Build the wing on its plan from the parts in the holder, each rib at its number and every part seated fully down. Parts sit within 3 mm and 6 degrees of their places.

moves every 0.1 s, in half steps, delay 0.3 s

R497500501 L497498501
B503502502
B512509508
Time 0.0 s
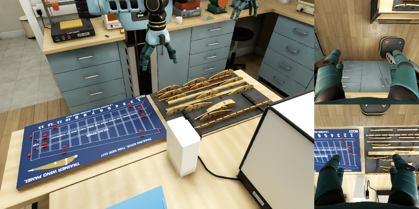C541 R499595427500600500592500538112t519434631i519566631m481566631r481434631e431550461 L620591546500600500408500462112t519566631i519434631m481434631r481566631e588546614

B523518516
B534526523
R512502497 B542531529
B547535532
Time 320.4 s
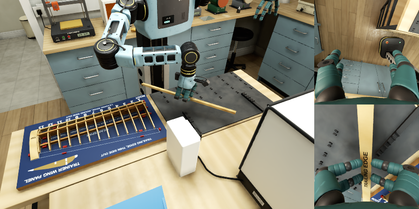C541 R525638421500600500445500416014t519485608i519515608m481515609r481485609e447583426 L650591544499600500417500444112t519566631i519434631m481434631r481566631e605546605

R421500499502550500500
R424500493502550502500
R427498488500548502500
R428498482500548502500
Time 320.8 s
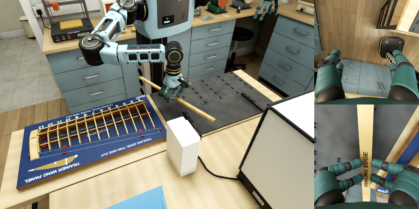C541 R513638422500600500426500433014t519485608i519515608m481515609r481485609e436581429 L650591544500600500417500444112t519566631i519434631m481434631r481566631e605546605

R431500474500548500500
R434500469500550500500
R437500463500550500500
R438498457500550502500
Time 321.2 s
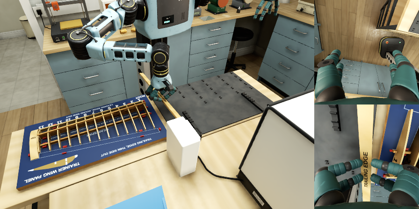C541 R500638420500600500409500457014t519485608i519515608m481515609r481485609e425576434 L650591544500600500417500444112t519566631i519434631m481434631r481566631e605546605

R442500450500548502500
R445500444500548502500
R448500438500548500500
R450498433500550500500
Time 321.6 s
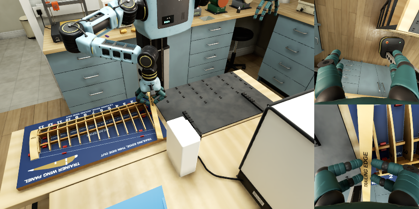C541 R489638414500600500401500486014t519485608i519515608m481515609r481485609e418572439 L650591544500600500417500444112t519566631i519434631m481434631r481566631e605546605

R453498429498550500500
R454498423498550500500
R457500420498548502500
R457500420500548502500
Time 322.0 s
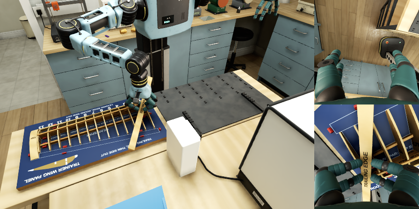C541 R480639404500600501401500515014t519485608i519515608m481515609r481485609e415570441 L650591544500600500417500444112t519566631i519434631m481434631r481566631e605546605

R453500429498548502500
R447498442498550500500
R443498456498550500500
R439498463498550500500
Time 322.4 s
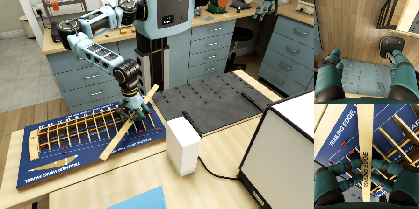C541 R473639390500600501410499543014t519485608i519515608m481515609r481485609e416570440 L650591544500600500417500444112t519566631i519434631m481434631r481566631e605546605

R439498467498548502500
R436498469500548502500
R438500469500548502500
R440500470500550500500
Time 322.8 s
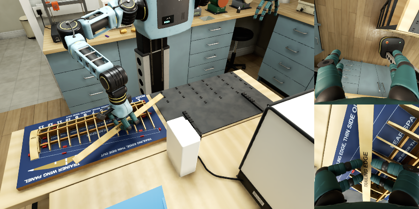C541 R462638380500600501429500571014t519485608i519515608m481515609r481485609e416570440 L650591544500600500417500444112t519566631i519434631m481434631r481566631e605546605

R444500472498550500500
R449498475498546502500
R457498479500538502500
R465498482500528502500
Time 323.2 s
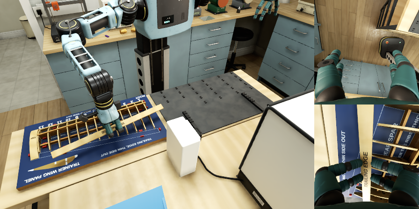C541 R453639375500600501449499586014t519485608i519515608m481515609r481485609e416570440 L650591544500600500417500444112t519566631i519434631m481434631r481566631e605546605

R472498487
R479504490
R485516493
R490528496t500503497i500498500
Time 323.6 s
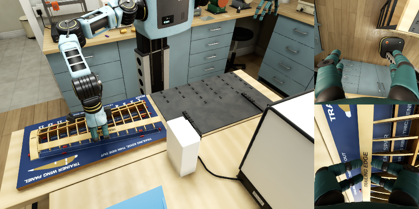C541 R445638371500600501471499596014t519485608i519515608m481515609r481485609e416570440 L650591544500600500417500444112t519566631i519434631m481434631r481566631e605546605

R494536499
R498536502
R500528502
R500518502
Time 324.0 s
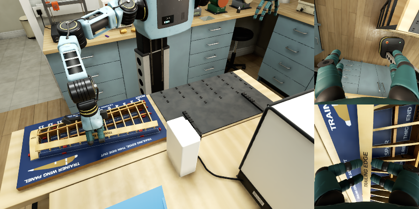C541 R442642369499600501474499597014t519485608i519515609m481515609r481485608e417571439 L650591544500600500417500444112t519566631i519434631m481434631r481566631e605546605

hold
hold
hold
hold
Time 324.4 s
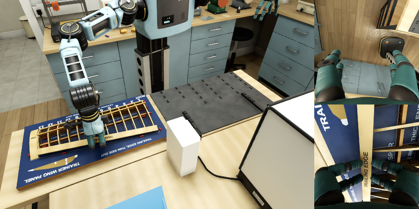C541 R442646369499600501474499597014t519485608i519516609m481515609r481485608e417572439 L650591544500600500417500444112t519566631i519434631m481434631r481566631e605546605

hold
R500500502500500498500
R500502502
R500506502501502496500
R500510502
R500510502
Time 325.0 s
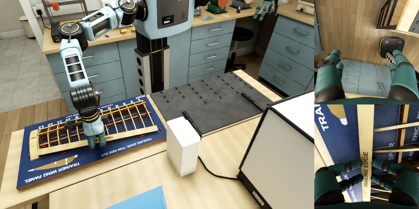C541 R442647369500600501474499597014t519485608i519516609m481515609r481485608e417573439 L650591544500600500417500444112t519566631i519434631m481434631r481566631e605546605

R497510504
R497510504
R499510504
R500510502
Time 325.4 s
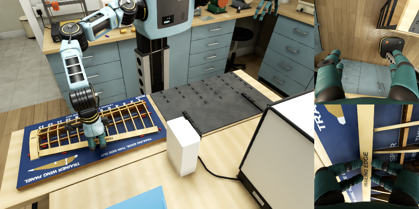C541 R442648369501600501475499597014t519485608i519516609m481515609r481485608e418573439 L650591544500600500417500444112t519566631i519434631m481434631r481566631e605546605

R500506502t500502499i500497499m500497498
hold
hold
R498500500
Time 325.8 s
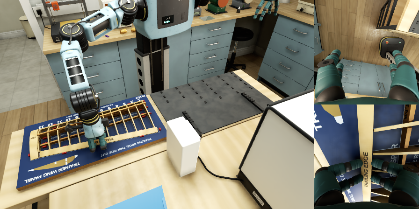C541 R442650370501600501475499597014t519485607i519516609m481516609r481486608e418574439 L650591544500600500417500444112t519566631i519434631m481434631r481566631e605546605

hold
hold
R500500502
R498500502
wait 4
Rt500501500i500498499m500498499r500502499
Rt500501500i500499500m500499500r500501500
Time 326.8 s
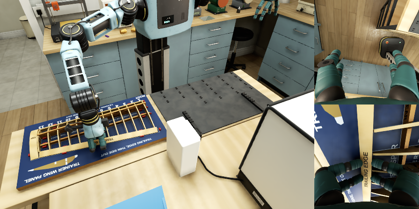C541 R442650370501600501475499597014t519485608i519516609m481516609r481485608e418574439 L650591544500600500417500444112t519566631i519434631m481434631r481566631e605546605

Rt500498500i500502500m500502500r500498500
R500500500t500496500i500505500m500504500r500496500
Rt500493500i500507500m500507500r500493500
hold
Rt500496501
